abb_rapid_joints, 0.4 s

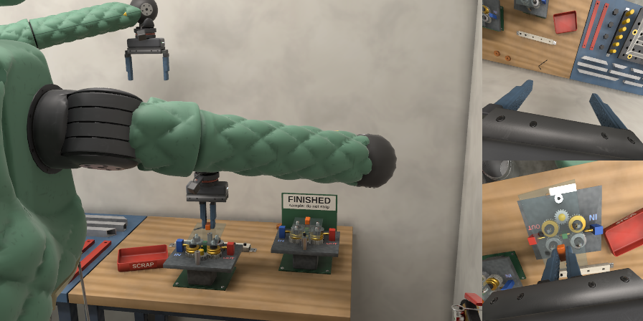R joints 67 60 -83 122 73 -85 59, 626 -272 153, 0 0 -100, -6 100 0, 13. L joints 102 18 -85 73 -82 101 -124, 901 -16 539, 0 0 -100, 0 100 0, 110. Torso joints 838. Base. Camera -766 -657 718, 95 19 -26, 19 -98 -3
T_ROB_R: MoveAbsJ [67.1,60.0,-83.3,122.1,72.9,-84.5,59.0], vmax, fine, tool0;
T_ROB_R: g_MoveTo 13.0;
T_ROB_L: MoveAbsJ [102.1,17.9,-85.0,72.8,-81.7,101.3,-123.7], vmax, fine, tool0;
T_ROB_L: g_MoveTo 110.0;
Set_torso [837.6];
Set_base [0.0,0.0,0.0];

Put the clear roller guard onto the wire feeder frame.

T_ROB_R: MoveAbsJ [66.6,58.9,-83.3,121.7,71.9,-84.8,63.3], vmax, fine, tool0;
T_ROB_R: g_MoveTo 0.0;
T_ROB_L: MoveAbsJ [102.2,17.9,-85.0,72.9,-81.7,101.3,-123.6], vmax, fine, tool0;
